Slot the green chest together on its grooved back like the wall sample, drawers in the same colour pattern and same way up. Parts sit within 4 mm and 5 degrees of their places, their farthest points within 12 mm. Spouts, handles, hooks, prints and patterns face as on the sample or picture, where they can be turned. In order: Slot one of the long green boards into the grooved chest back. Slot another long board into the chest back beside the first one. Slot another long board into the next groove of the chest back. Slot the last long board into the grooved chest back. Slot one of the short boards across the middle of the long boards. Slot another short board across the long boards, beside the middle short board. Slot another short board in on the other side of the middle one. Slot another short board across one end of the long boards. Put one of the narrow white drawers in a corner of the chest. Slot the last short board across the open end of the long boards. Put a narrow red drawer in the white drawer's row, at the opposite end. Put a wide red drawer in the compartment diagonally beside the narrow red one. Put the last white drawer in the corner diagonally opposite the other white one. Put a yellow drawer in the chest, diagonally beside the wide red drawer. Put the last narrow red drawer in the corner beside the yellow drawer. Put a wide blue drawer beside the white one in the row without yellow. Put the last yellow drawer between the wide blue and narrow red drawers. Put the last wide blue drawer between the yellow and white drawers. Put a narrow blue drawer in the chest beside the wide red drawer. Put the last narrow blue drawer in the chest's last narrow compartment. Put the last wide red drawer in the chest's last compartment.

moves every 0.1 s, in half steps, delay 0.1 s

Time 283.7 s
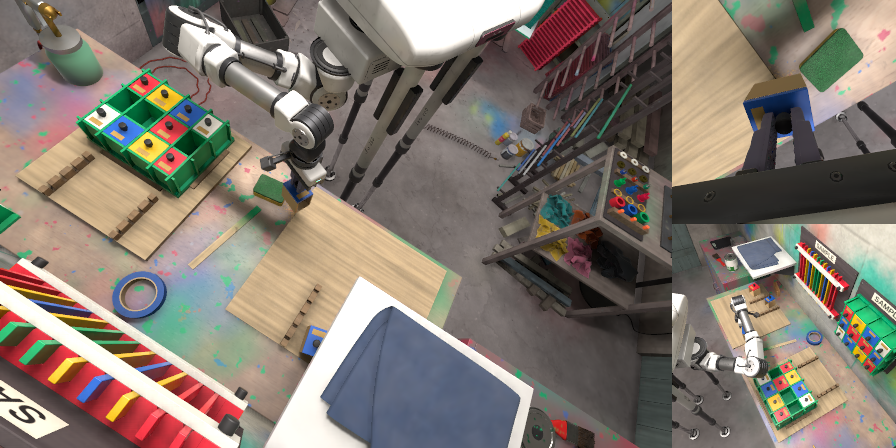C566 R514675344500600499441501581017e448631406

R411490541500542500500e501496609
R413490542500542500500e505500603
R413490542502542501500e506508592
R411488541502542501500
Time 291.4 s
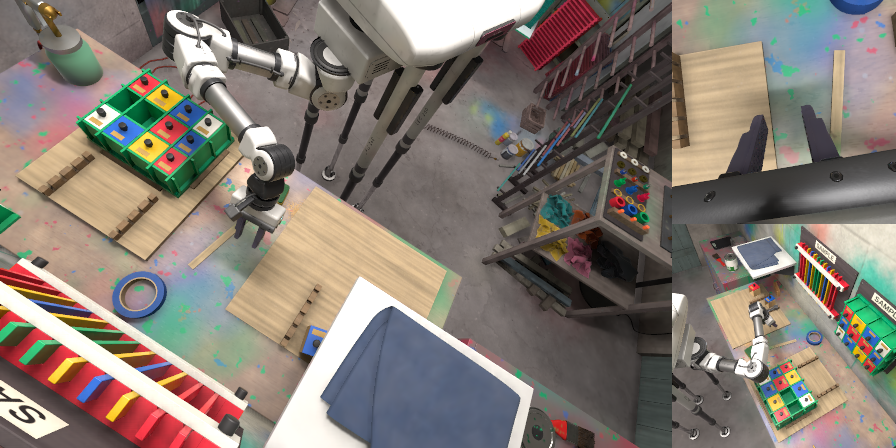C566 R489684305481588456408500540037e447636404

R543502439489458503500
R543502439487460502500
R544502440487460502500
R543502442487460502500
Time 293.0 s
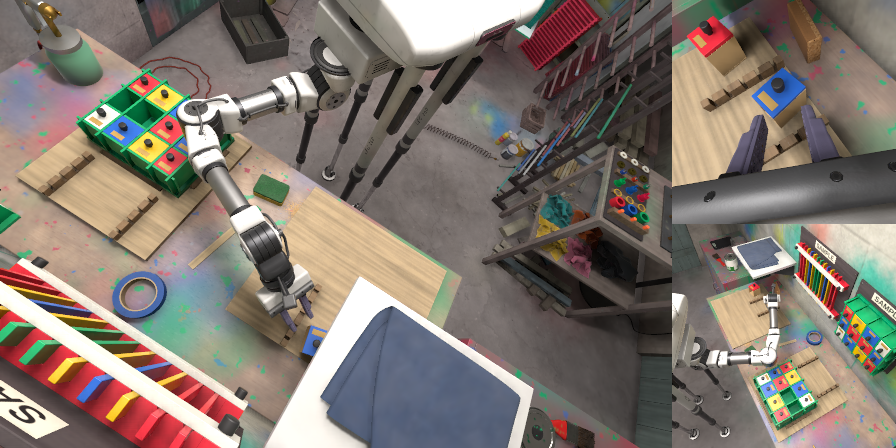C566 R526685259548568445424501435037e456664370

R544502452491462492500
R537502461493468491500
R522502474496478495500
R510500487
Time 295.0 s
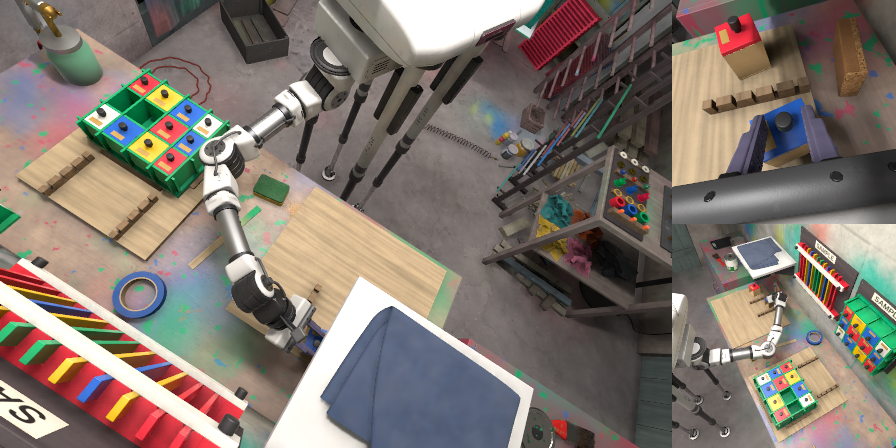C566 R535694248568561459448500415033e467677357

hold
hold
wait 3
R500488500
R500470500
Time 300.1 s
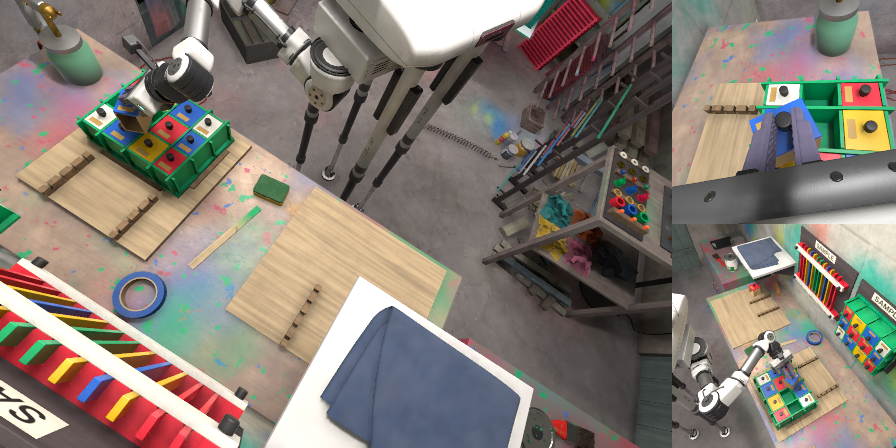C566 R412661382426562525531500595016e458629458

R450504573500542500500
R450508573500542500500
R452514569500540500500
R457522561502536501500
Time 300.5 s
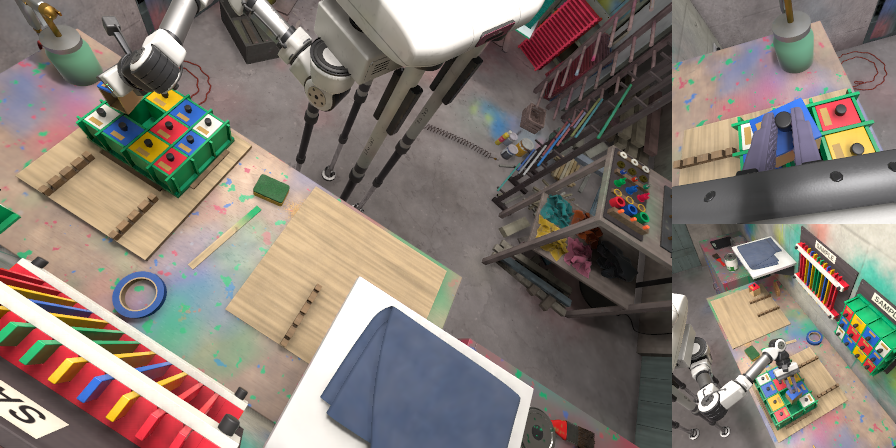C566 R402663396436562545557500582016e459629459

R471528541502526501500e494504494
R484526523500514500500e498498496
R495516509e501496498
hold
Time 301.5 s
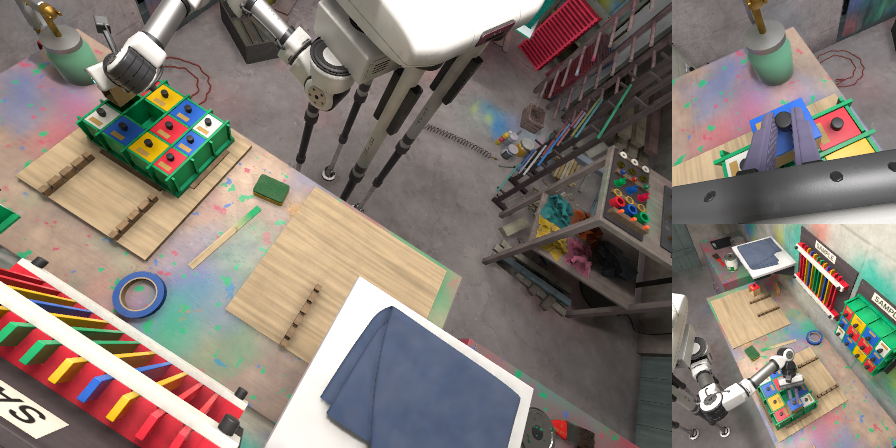C566 R396668404444562555570499572016e458629458

R500506496
R500506496
R500504496
R500506496
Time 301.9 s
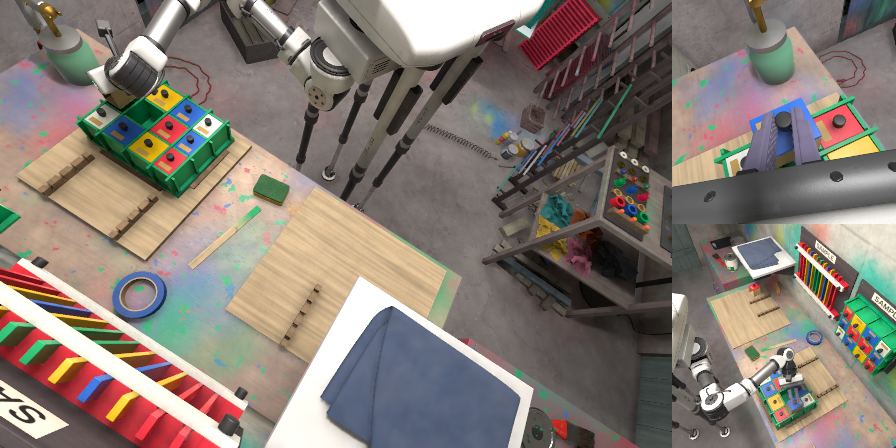C566 R397669403444561555570500572016e457630457

R500506496
R501508498
R500510500
R500512500
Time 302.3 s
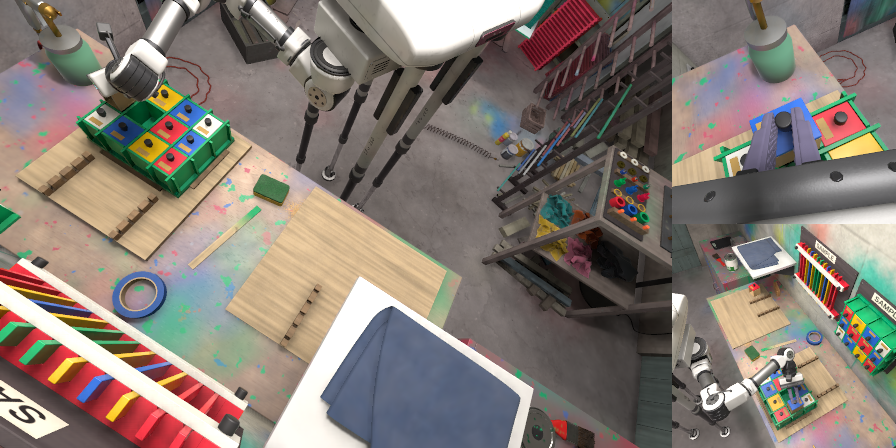C566 R397671402443561555570500572016e457630457

R500512500
R500508500
R500504500499500502500
hold
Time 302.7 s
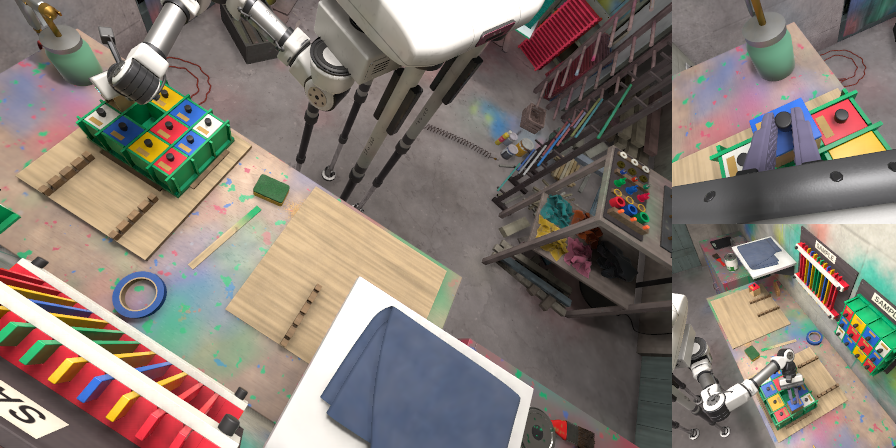C566 R397673402444561555570500572016e456631457

hold
hold
R500508500
R500518500
R498536499
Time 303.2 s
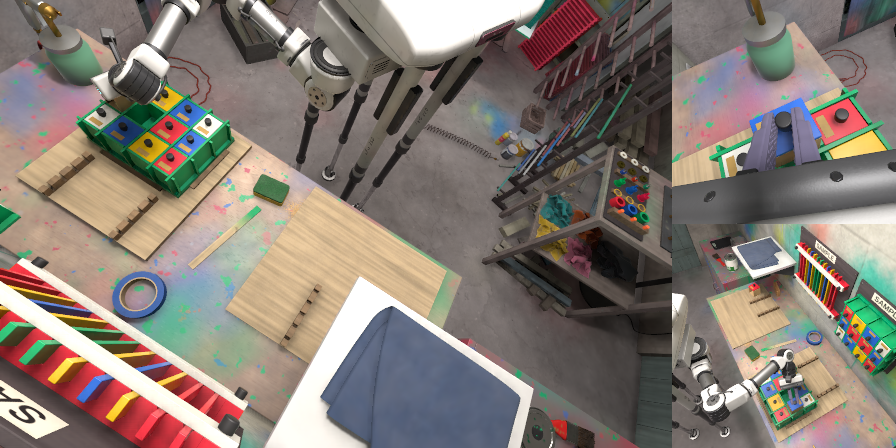C566 R397674402443561555570500572016e456631457

R498550499e496504495
R500560500e498496492
R500558500e497500494
R500544500
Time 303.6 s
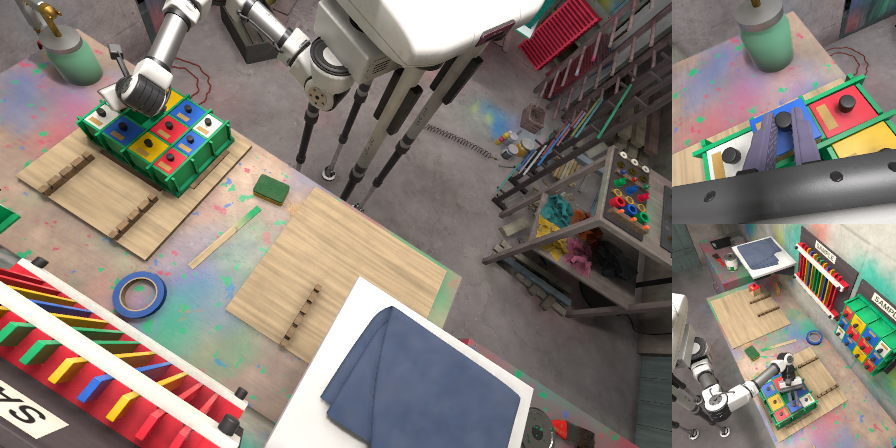C566 R397684403443561555570500572016e456632456

R498530499
R498514499
hold
hold
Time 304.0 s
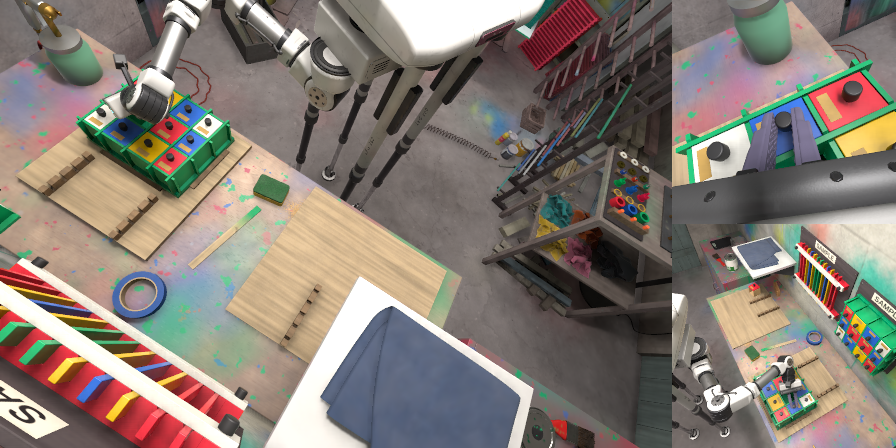C566 R397689403443561555570500572016e455634456

R500500500500500500514
hold
hold
hold
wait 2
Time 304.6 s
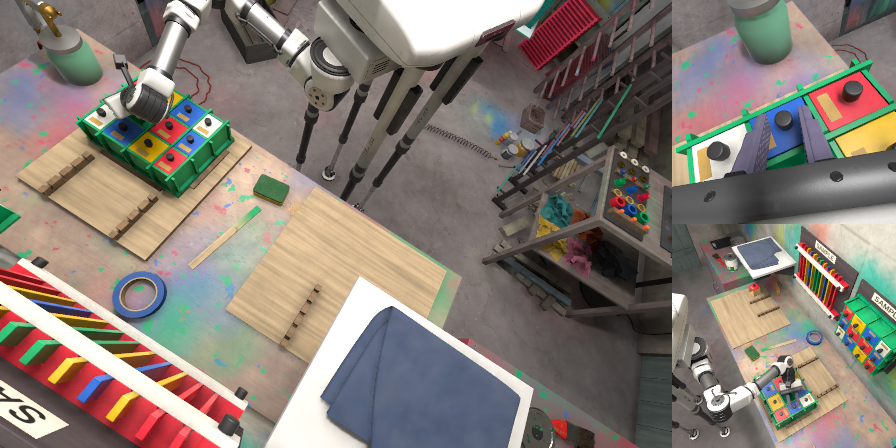C566 R397689402443561555570500572030e455634456

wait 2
R501488498
R505474496500498500500
R522462478500494500500
R544460456500488500500
R567466433500480500500
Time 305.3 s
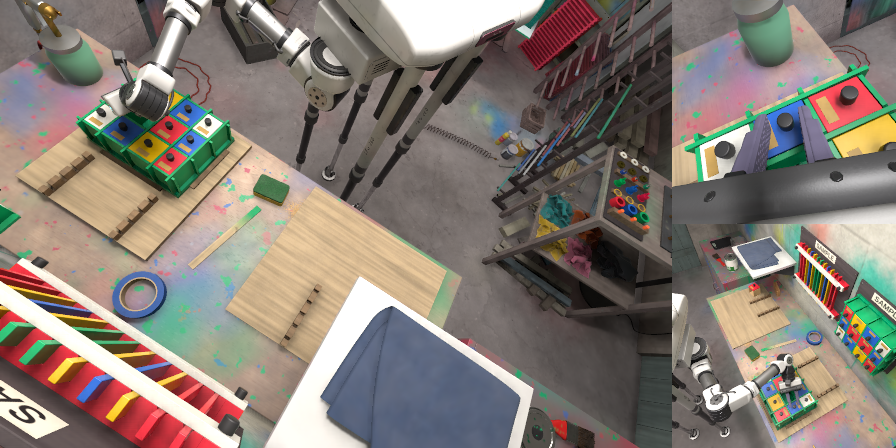C566 R398685401443561554569500573030e455632456

R580480419498476499500
R586490416499474497500
R587496414499474497506
R587500414499476497500
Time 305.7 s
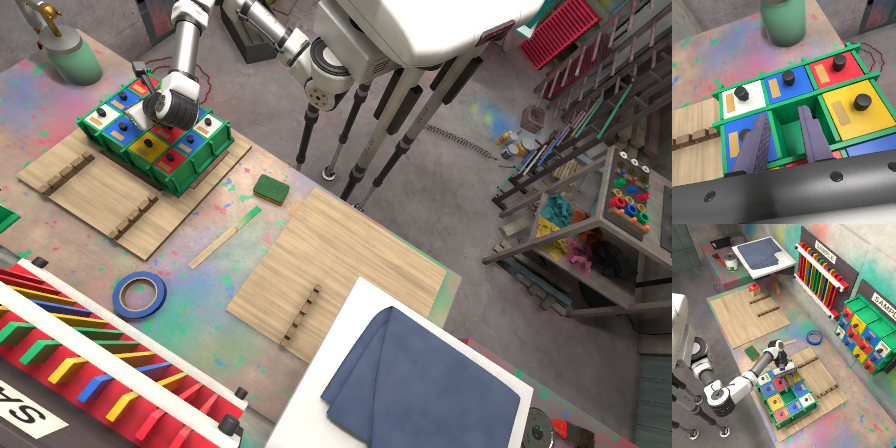C566 R413680387435562544557501582030e454629450

R588504413498476499500
R588506413499474497500
R588504413499474497500e497470419
R588504413499474497500e502464413
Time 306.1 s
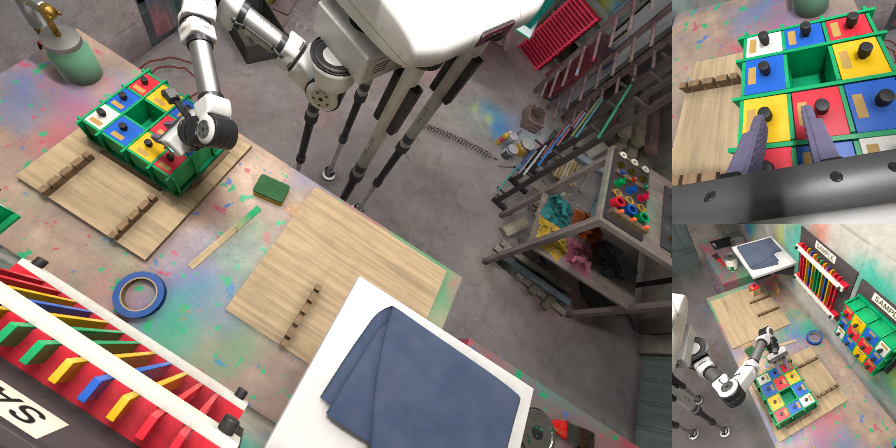C566 R431680370429563532541500591036e451628438

R588504413498474499500
R588506413499474497500
R588506413499474497500
R590504414499476497500
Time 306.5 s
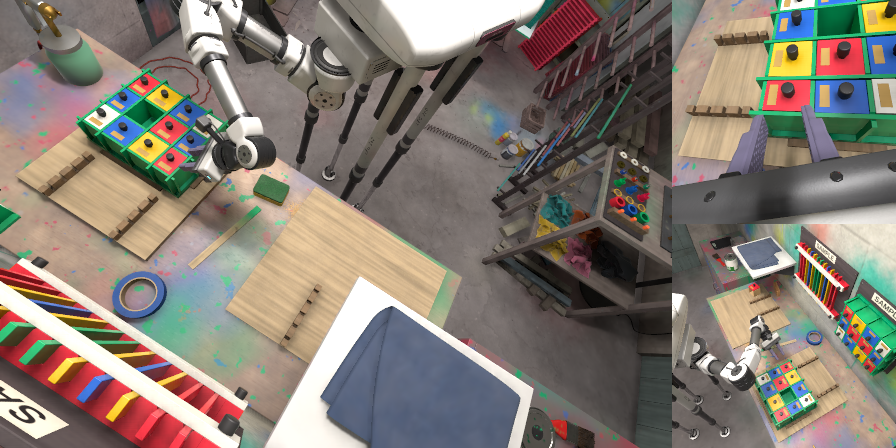C566 R449681353425564518524500597036e451623420

R590504414499476497500
R590504414499474497500
R590504414499474497500
R590504414499474497500
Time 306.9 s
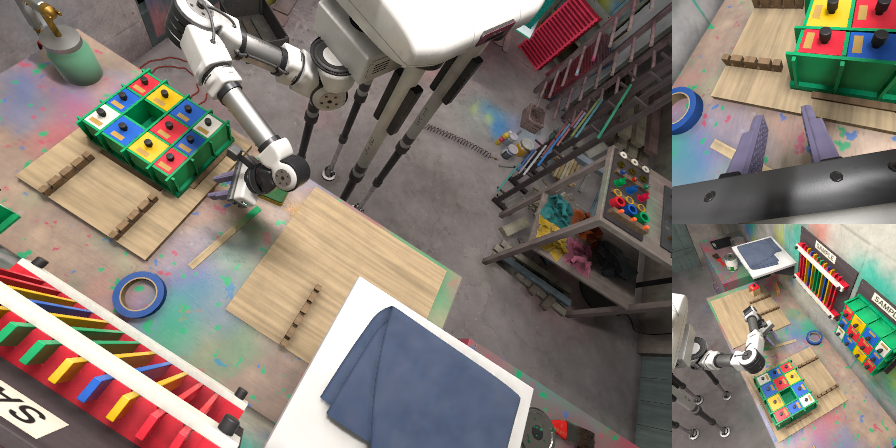C566 R467682336424565506507500600036e453623399

R591504412499474497500
R591504412498474499500
R592504415498474499500
R592504415501474498500
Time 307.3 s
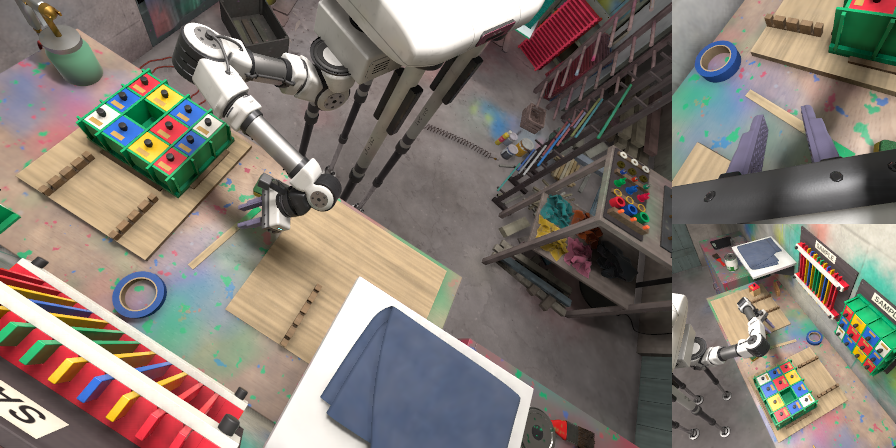C566 R485682319425566492490500599036e461623379

R592504415501474498500
R593504413499474497500
R592504415499472497500
R592504415499472497500
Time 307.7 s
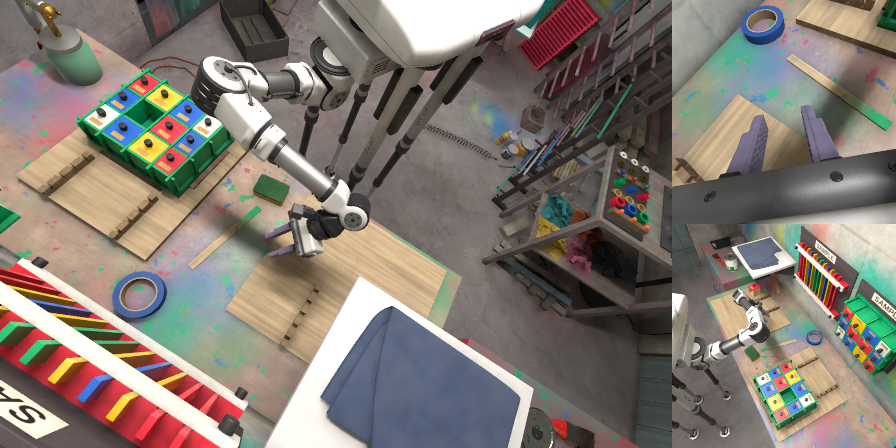C566 R504683302428566479472500596036e472625363

R592504415501474498500
R593504413501474498500
R593504413498474499500
R594504416498474499500
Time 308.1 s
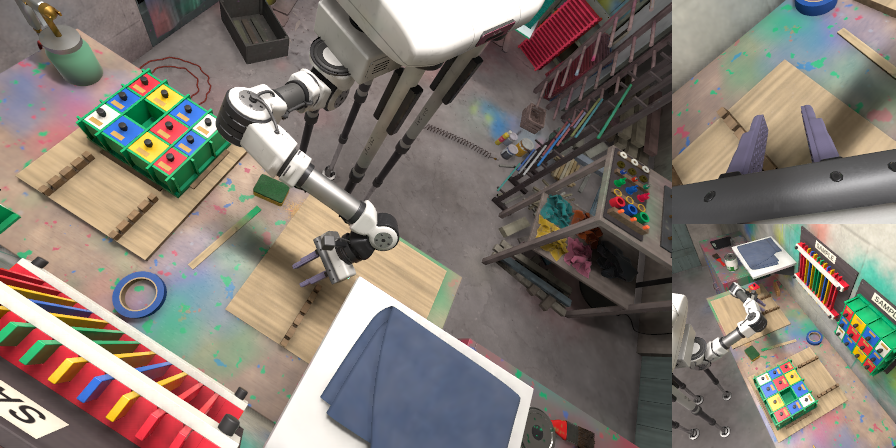C566 R523684285434568467456500590036e485628350

R594502416499474497500
R592502415501472498500
R592502415501472498500e566538458
R592504415501474498500
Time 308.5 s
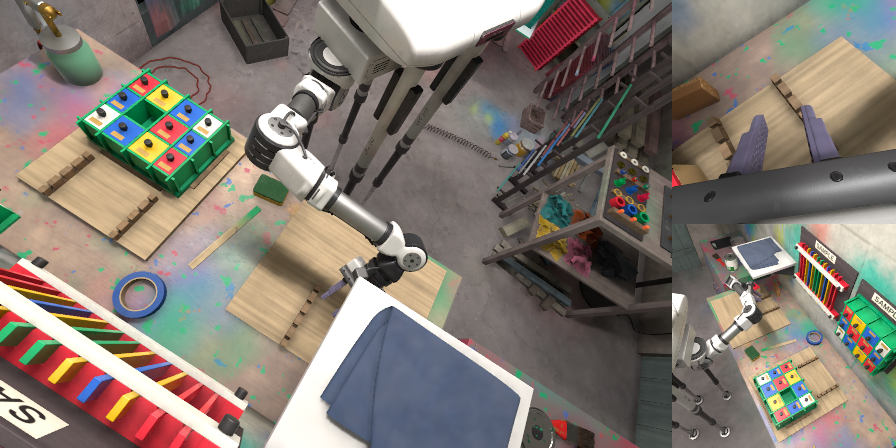C566 R542685268441568457441500580036e499631341

R594506416501474498500
R592502415498472499500
R593502418498472499500
R583504421500476500500
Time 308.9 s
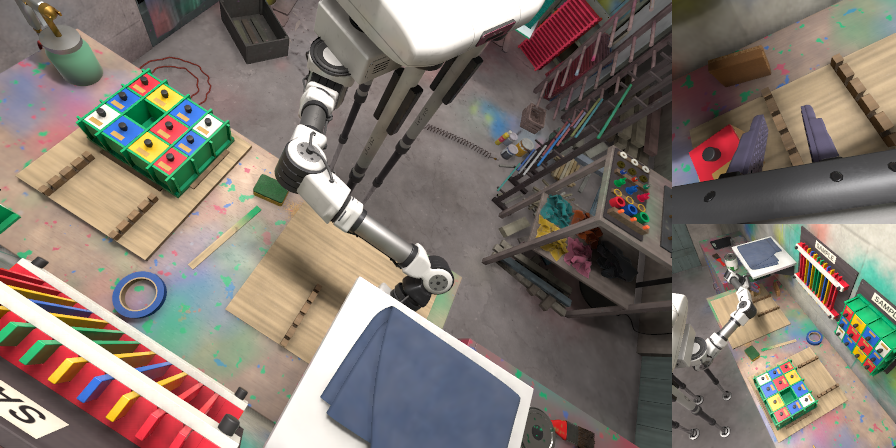C566 R561686251451569447427500568036e515638334

R574504432501480498500
R553502450501484498500
R533500468498488499500
R514500485
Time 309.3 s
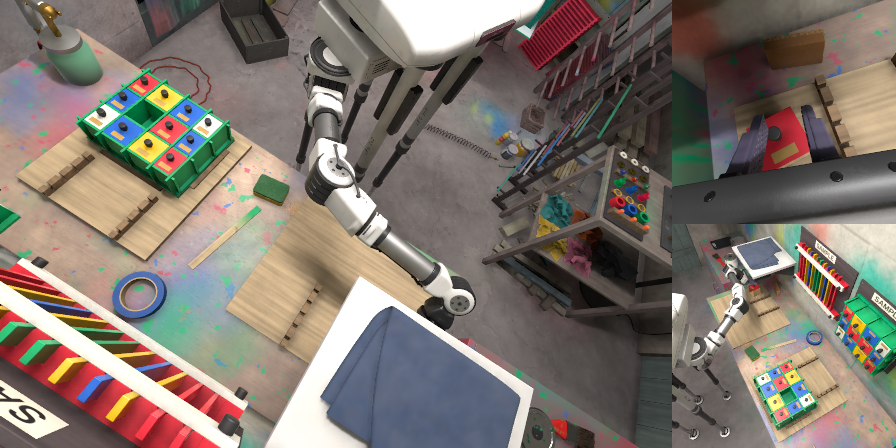C566 R576686238459570442418500558036e530643331

hold
hold
R498500499
hold
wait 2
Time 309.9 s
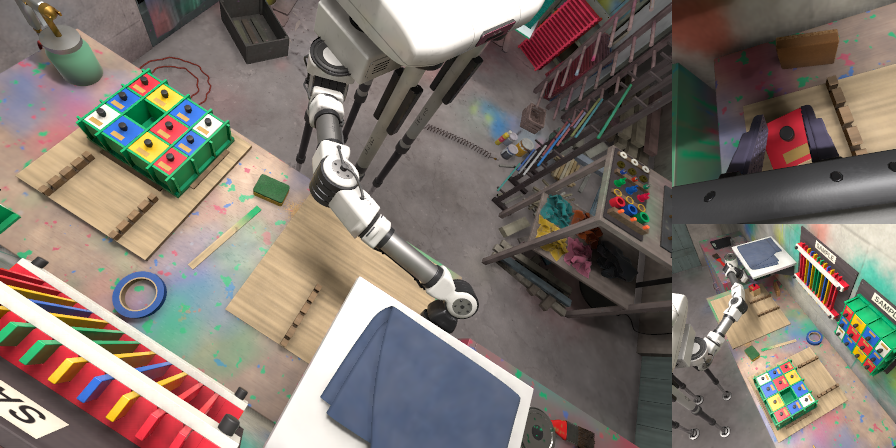C566 R578686236461570440417501555036e532644331

R502508501
R503520502
R506536501
R504544500501500498500
R504538500
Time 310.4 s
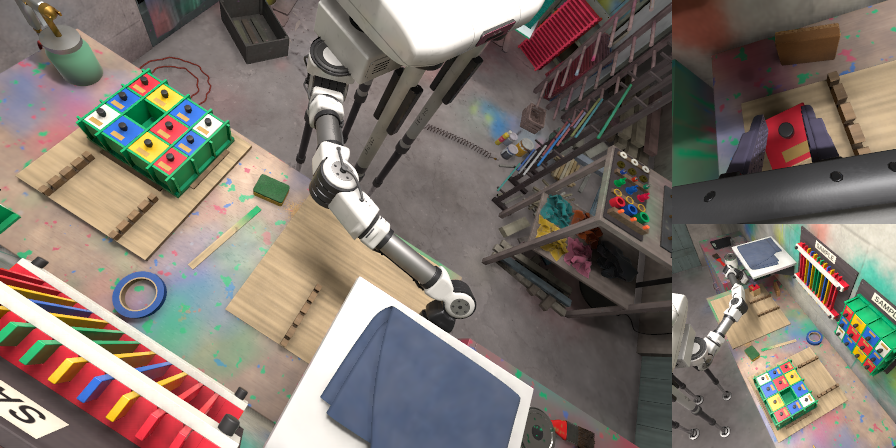C566 R578690237461570440417501555036e532645330

R502526501500500500464
R502512501
R500506500
hold
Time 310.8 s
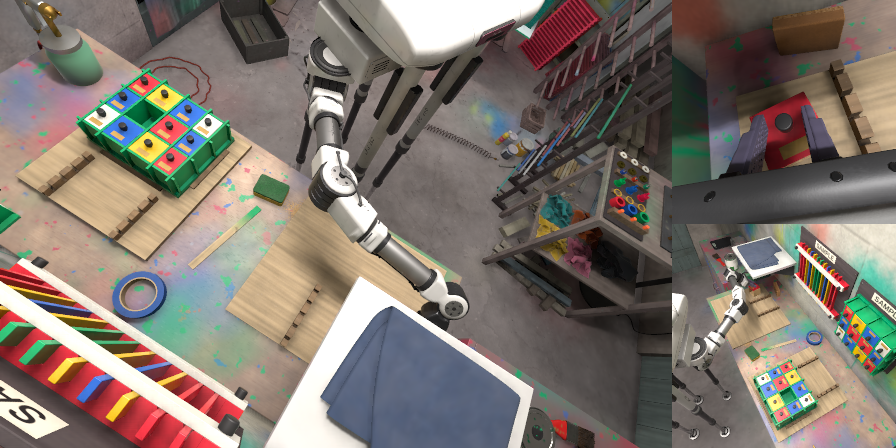C566 R579696237461570440417501555036e532648330

hold
hold
hold
hold
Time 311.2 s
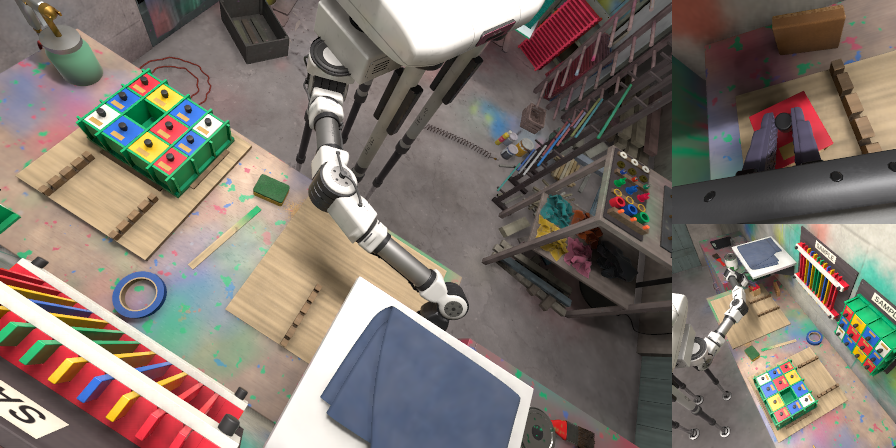C566 R579696237461570440417501555016e532648330

hold
R500488500
R500476500
R498460503500498500500
R496458511500496500500
R487466534500486500500
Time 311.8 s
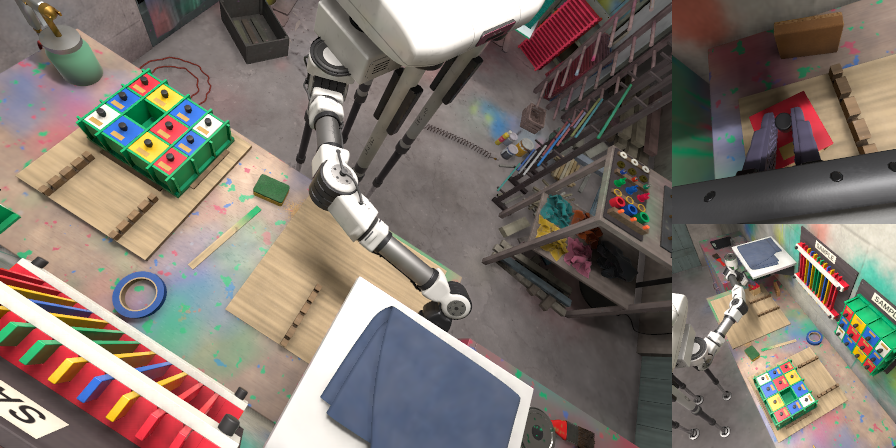C566 R579692237461570440416501555016e532646330

R478480557500474500500
R471492578502464501500
R468498590502460501500
R468502595502460501500
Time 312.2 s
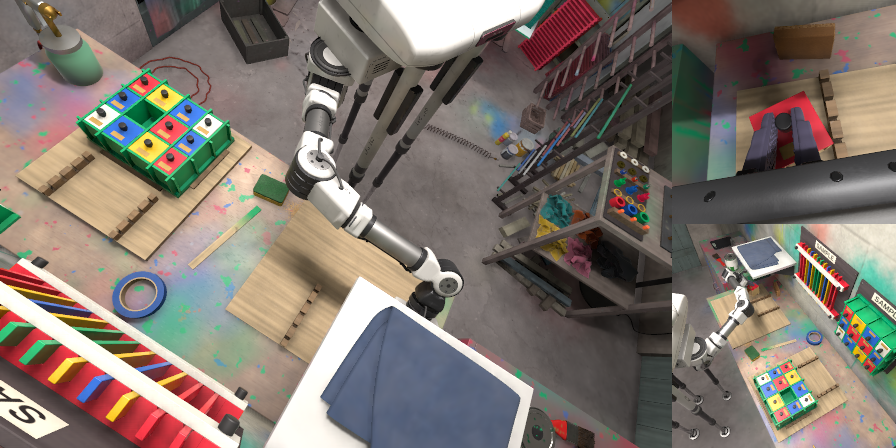C566 R575687247471570434409501541016e515639333

R468500595500458500500
R468500595500458500500
R467502596502458501500e386508560
R468502597502458501500e386530563
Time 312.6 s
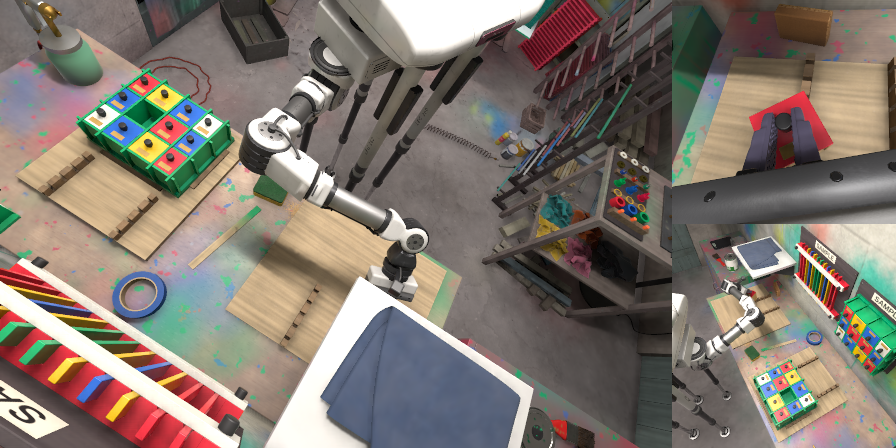C566 R568687266490569428401501514016e491635343

R468502597503458499500
R467500596501458498500
R467502599500458500500
R467508599500458500500
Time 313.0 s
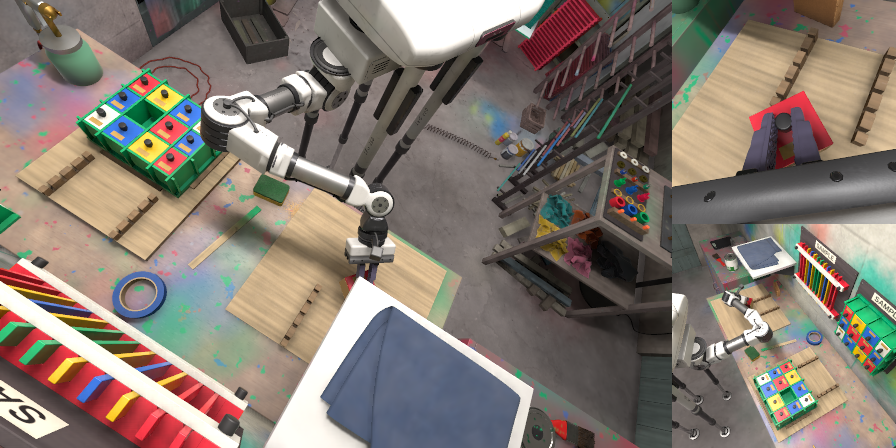C566 R562686285511569429401501486016e470639357

R470514594502460501500
R476528576503468499500
R483538553500476500500
R491540527
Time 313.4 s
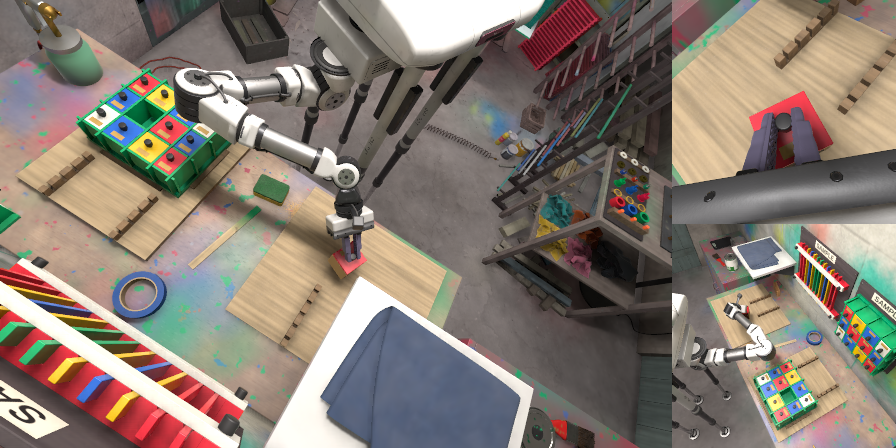C566 R556689303529569434408500461016e455644375

R497532510
R502518501
R500508500
hold
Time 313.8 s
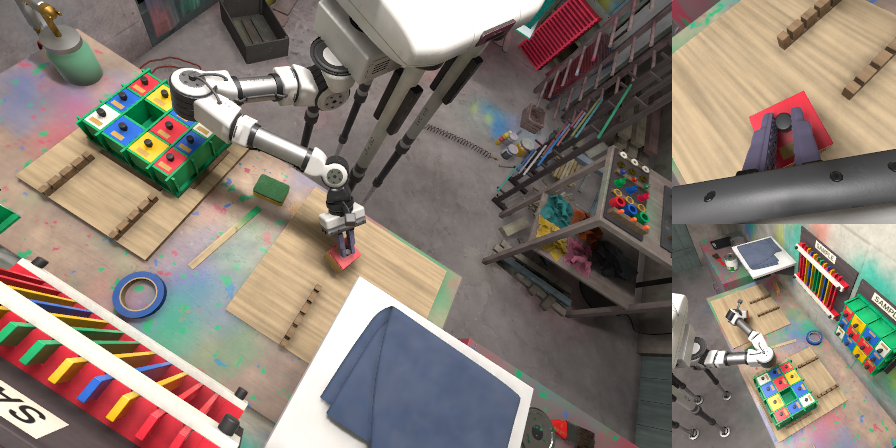C566 R555695307532569435410500456016e452649379

hold
R500506500502500501518
R500508500
hold
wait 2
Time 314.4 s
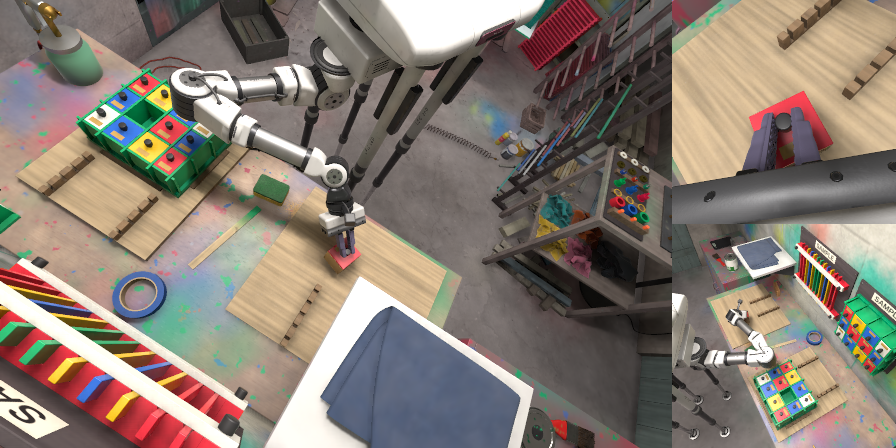C566 R555695307533569435410501456016e452649379

R499500497500500500500
hold
hold
R500500500
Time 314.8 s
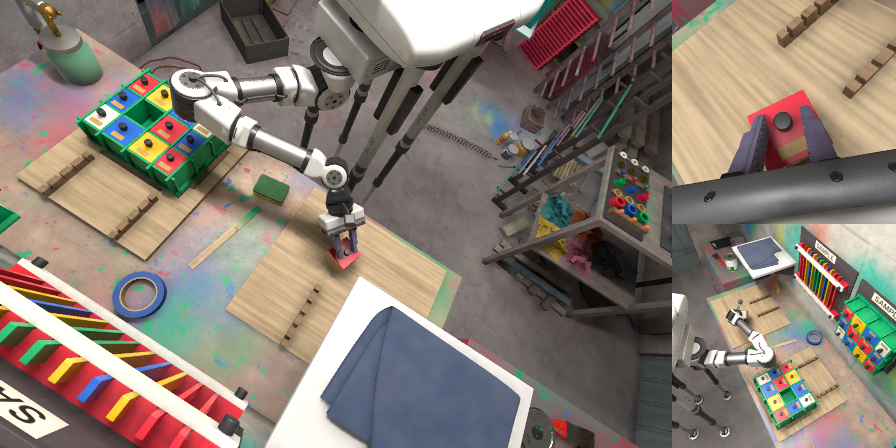C566 R555696306532569435410501456034e452649379

hold
hold
R499496502509504505500
R499494502518510508500e520454477
R501492503526514511500
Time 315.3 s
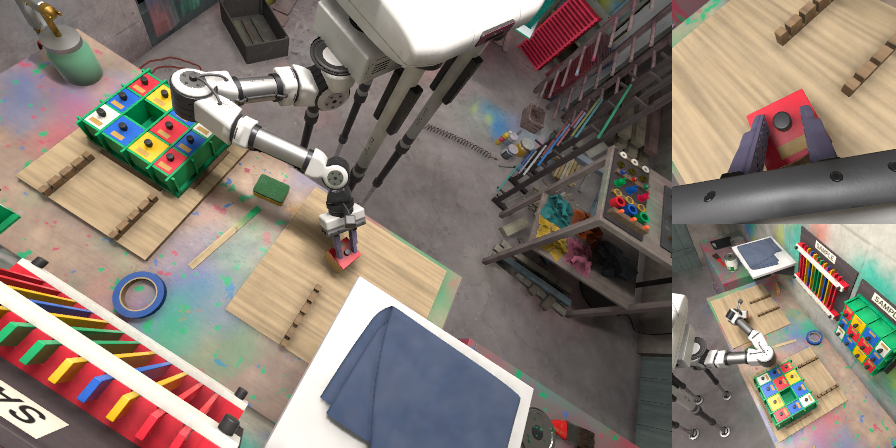C566 R554696307530572438410501457034e452648378

R501494503531518511500
R498496503534520513500
R499498502535520511500
R501500503536520510500
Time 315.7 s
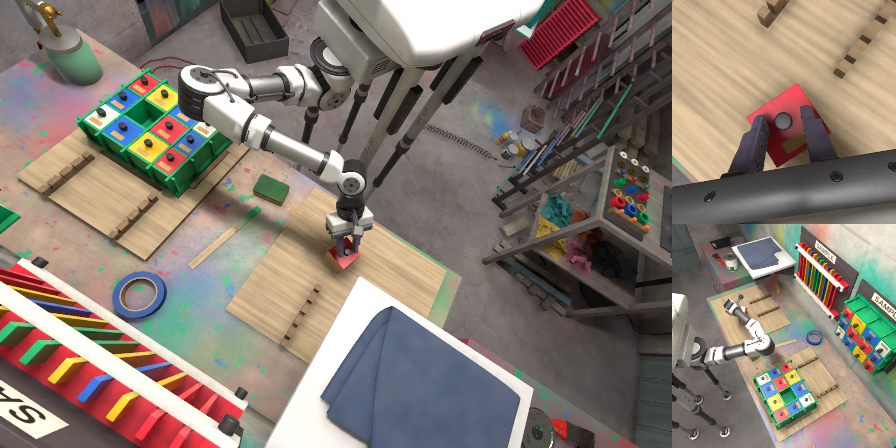C566 R554695307516586452405501469034e460638371

R499502502534520509500e538496455
R499504502535520507500e533518452
R501504503535520507500
R500506504536520505500
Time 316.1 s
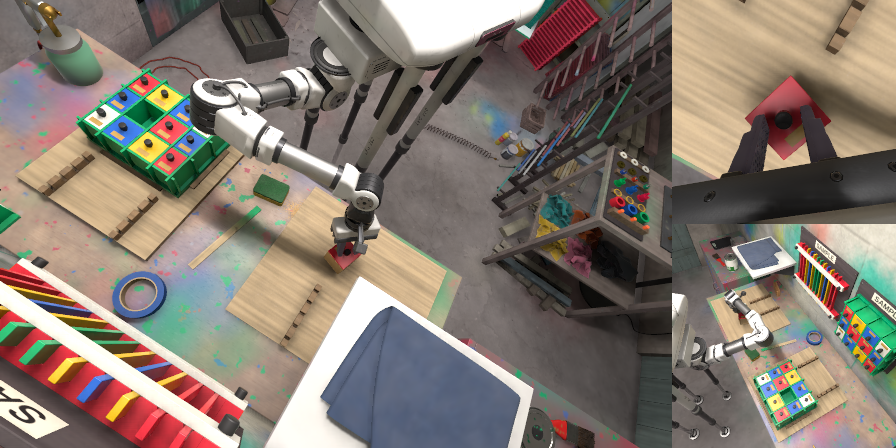C566 R554695307506596473402501482034e467636362

R500506504536520505500
R499506502533518503500
R502504501527514502466
R499504502
